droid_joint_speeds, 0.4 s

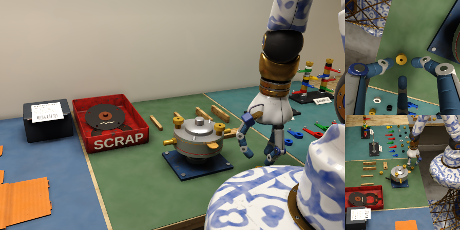R joints 17 21 -11 142 14 17 -23, 310 -131 62, 0 0 -100, 95 -31 0, 37, tips 0 -26 146, 23 13 146, -22 13 147. Torso joints 572. Base. Camera -65 379 429, 75 -52 -42, -56 -83 3

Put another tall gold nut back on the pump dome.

[0.12, 0.04, 0.13, 0.00, -0.11, -0.05, -0.33, 0.74, 0.000, 0.000, 0.000, 0.000, 0.000, 0.000, 0.000, 0.000, 0.000, 0.000, 0.000, 0.000, 0.000]
